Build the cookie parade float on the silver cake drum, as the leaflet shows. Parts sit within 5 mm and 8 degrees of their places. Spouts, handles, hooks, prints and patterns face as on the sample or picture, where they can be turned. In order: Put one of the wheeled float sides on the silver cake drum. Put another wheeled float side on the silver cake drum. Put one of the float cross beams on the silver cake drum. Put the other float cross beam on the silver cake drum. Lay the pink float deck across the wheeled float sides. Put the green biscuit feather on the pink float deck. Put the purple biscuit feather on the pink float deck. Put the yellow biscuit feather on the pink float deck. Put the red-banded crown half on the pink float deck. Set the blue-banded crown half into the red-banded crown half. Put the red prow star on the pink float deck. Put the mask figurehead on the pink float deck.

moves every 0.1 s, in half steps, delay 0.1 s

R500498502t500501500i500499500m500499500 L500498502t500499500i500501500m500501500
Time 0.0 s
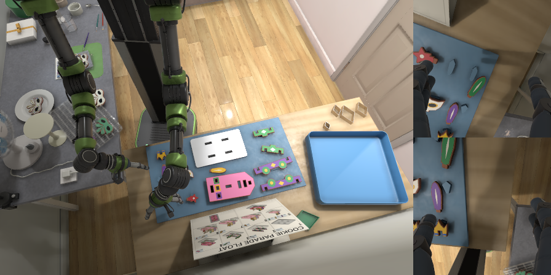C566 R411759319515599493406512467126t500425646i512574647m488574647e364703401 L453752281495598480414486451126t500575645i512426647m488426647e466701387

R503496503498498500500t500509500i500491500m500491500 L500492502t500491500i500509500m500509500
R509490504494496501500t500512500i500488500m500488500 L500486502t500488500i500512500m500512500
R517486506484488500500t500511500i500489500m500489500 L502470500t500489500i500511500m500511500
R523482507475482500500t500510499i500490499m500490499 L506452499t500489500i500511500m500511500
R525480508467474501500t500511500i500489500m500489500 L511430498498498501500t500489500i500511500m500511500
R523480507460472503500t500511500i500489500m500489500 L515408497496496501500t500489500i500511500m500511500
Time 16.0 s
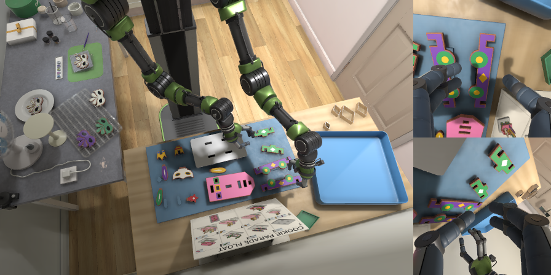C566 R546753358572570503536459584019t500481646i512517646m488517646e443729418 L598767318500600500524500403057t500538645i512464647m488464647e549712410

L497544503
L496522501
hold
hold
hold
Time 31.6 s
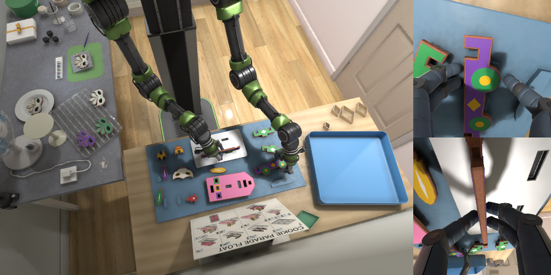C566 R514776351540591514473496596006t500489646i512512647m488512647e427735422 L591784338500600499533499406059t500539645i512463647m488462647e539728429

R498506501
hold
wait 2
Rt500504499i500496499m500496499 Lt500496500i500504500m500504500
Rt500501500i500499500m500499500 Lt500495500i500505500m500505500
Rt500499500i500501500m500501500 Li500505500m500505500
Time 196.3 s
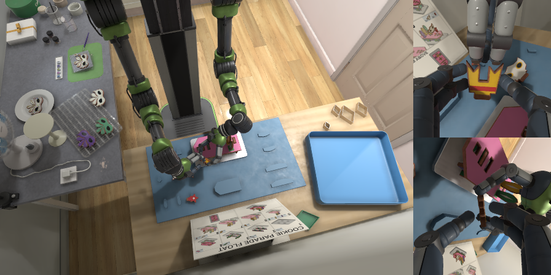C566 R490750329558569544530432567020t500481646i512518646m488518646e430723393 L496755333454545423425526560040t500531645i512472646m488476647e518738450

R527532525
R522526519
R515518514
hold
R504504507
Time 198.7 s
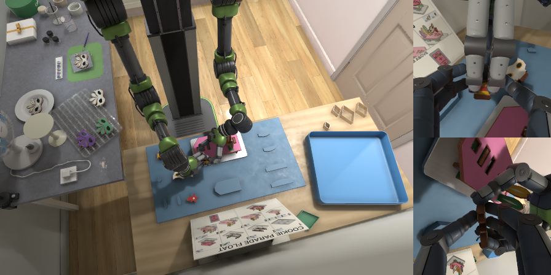C566 R495756333557569544530432567006t500488645i512511647m488511647e431724396 L496755334454545423425526560041t500531645i512472646m488475647e518738450

L501498506t500503500i500497500m500497500
L502496509t500504500i500496500m500496500
L506492512t500505500i500495500m500491500
L513486524t500503500
L519480533i500497500
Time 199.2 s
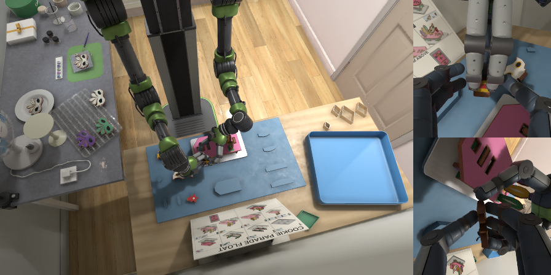C566 R495756333557569544530432567006t500488645i512511647m488511647e431724396 L497754335454545423425526560052t500536645i512466646m488467647e518738451

L519480535
L516484530
hold
hold
L501496504
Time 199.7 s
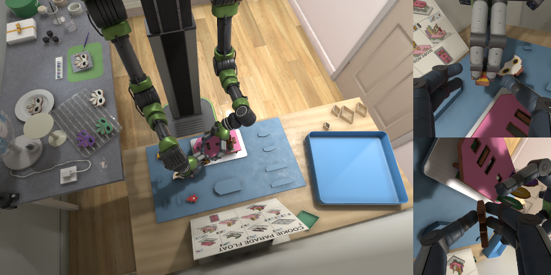C566 R495756333557569544530432567006t500488645i512511647m488511647e431724396 L500751340454545423425526560054t500536645i512465646m488465647e518738455

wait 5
L498500501
hold
hold
L499496504t500501500i500499500m500499500
L503492507
L508482510502498500500
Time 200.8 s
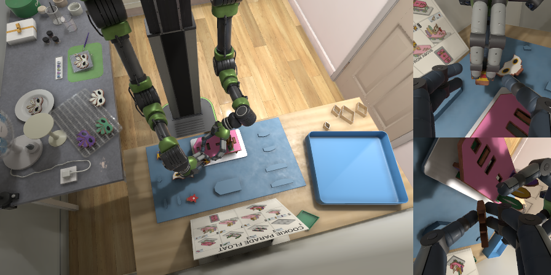C566 R495756333557569544530432567006t500488645i512511647m488511647e431724396 L500751340454545423425526560055t500537645i512465646m488465647e518738455

L512470511503496503500
L515452506511488505500
L516438500521480509500
R504500509498498501500 L520430492526472512500
R510500519495494503500 L522428487529468515500
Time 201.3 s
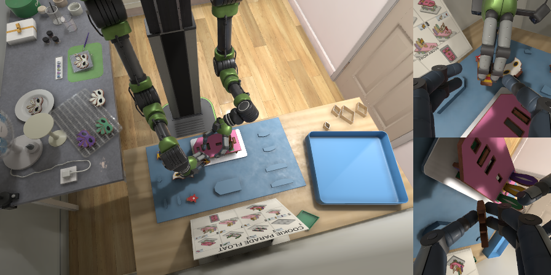C566 R495756333557569544530432567006t500488645i512511647m488511647e431724396 L503742341459550423419518555056t500537645i512465646m488464647e519738453

R516500528488488506500 L527430480531466515500
R519500533481480510500 L532434477533466516500
R522500538476472515500 L540440470533466516500
R525500541471466518500 L545448465533466516500
R527500543469464519500 L551460458535464516500
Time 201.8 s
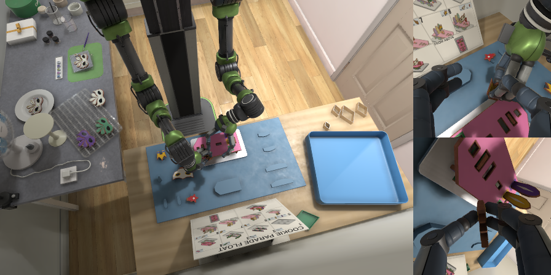C566 R498756339546578543525442578006t500488645i512511647m488511647e433725400 L510731335471563428407499537056t500537645i512465646m488464647e522736443

R527500545467462519500 L555472455535464516500
R527502545467462519500 L558488452535462516500
R527502545465462519500 L558506452535462516500
R527502545465462519500 L554524455535462516500
R527502545465462519500 L548538460535462516500
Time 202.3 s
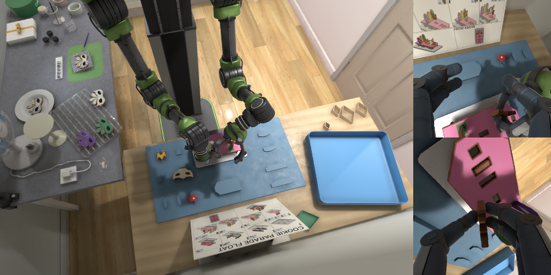C566 R503757347525591532509464593006t500488645i512511647m488511647e437728407 L521729326479576439402482511056t500537645i512465646m488464647e527731431

R526504547467462519500 L541548466532466513500
R526506547467462519500 L533552473528470513500
R526508547467462519500 L525550479521478509500
R525510545467462519500 L518540486513486505500
R525514545471466518500 L510526492
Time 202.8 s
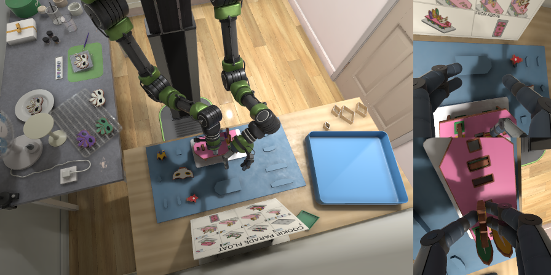C566 R509759355507599515488486598006t500488645i512511647m488511647e440730416 L528739321483585450404474489056t500537645i512465646m488464647e529729427

R521518542476472515500
R516520530484482509500
R508518518491490504500
hold
hold
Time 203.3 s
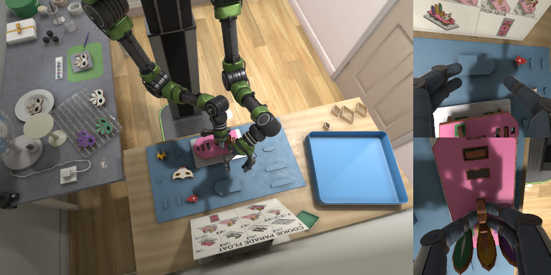C566 R512762360498600504476495597006t500488645i512511647m488511647e439731421 L529741320484586451404474487056t500537645i512465646m488464647e529729426

hold
hold
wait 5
R498502501
R498506501
R498512501
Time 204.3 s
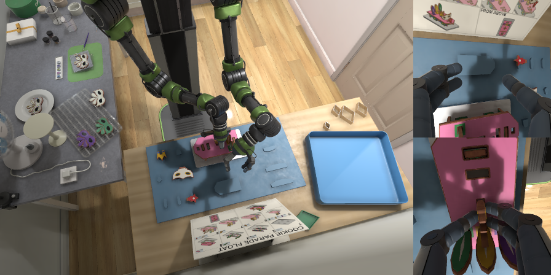C566 R512763360499600504476495597006t500488645i512511647m488511647e439731421 L529741320484586451404475487056t500537645i512465646m488464647e529729426

R498516501
R498516501
R498512501
hold
Rt500504499i500495498m500495498
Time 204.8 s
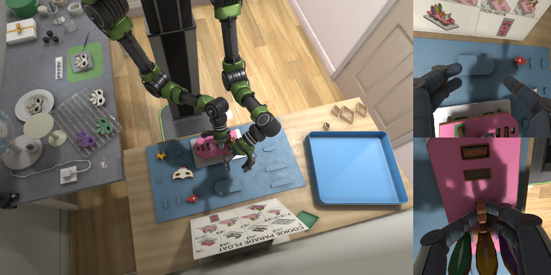C566 R512766360498600504476495597006t500488645i512511647m488511647e439732421 L529741320484585451404475487056t500537645i512465646m488464647e529729426

hold
hold
R498500501
R498502501
R498506501
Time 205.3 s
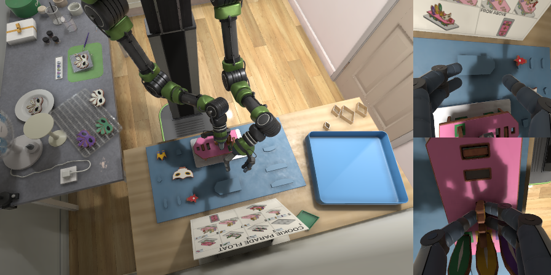C566 R512766360499600504476495597006t500487646i512511646m488511647e438732421 L529741320484585451404475487056t500537645i512465646m488464647e529729426

R498508501
hold
R498504501
R498502501
hold
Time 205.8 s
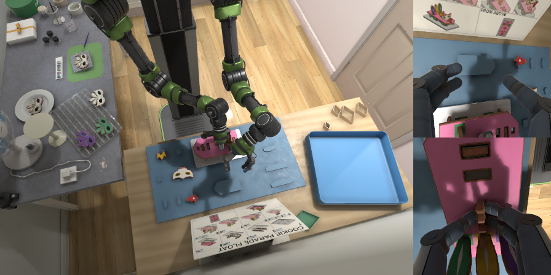C566 R511767360499600504476495597006t500487646i512511646m488511647e438732421 L529741320484585451404475487056t500537645i512465646m488464647e529729426

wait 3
R498500500
hold
hold
R498500501
hold
hold
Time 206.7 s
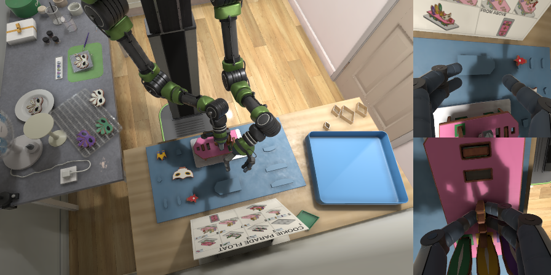C566 R511768360499600504476495597006t500487646i512511646m488511646e438732421 L529741320484585451404475487056t500537645i512465646m488464647e529729426

Rt500503499i500498499m500498499
R498498501t500501500i500499500m500499500
Rt500498500i500502500m500502500
R498496501t500497500i500503500m500503500
R498494501t500496500i500504500m500504500
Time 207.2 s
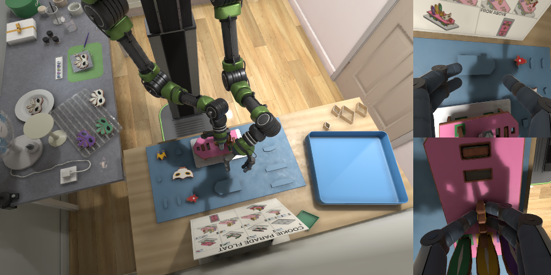C566 R511767360499600504476495597009t500486646i512512647m488512647e438732421 L529741320484585451404475487056t500537645i512465646m488464647e529729426

R498490501t500495500i500505500m500505500
R498474500
R495452497500502500500i500503500m500503500
R486424489498504501500
R472402477496508501500 L495498503
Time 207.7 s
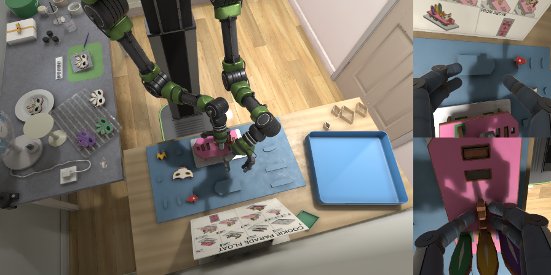C566 R511763359499600504476496597019t500481646i512517647m488517647e439731420 L529741320484585451404475487056t500537645i512465646m488464647e529729426

R450392460491516502500 L489500504
R427394444489522504500 L476504507502502500500
R409406430485526505500 L452512514504504501500
R397416423485528505500 L426520520508506502500
R392426418485528505500 L397528528516504504500
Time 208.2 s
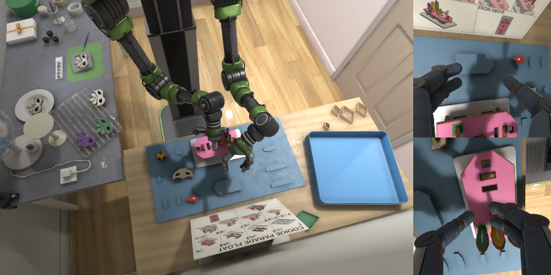C566 R500744350497600498488502599020t500481646i512518647m488518647e440730415 L525742321483586452404474488056t500537645i512465646m488464647e527730428

R388430417485528505500 L378534531524502503500
R386434414482530506500 L364540536528500504500
R387438412482530506500 L358542537530500503500
R387442412482530506500 L356544539533500501500
R385444412482528506500 L356544539534500502500
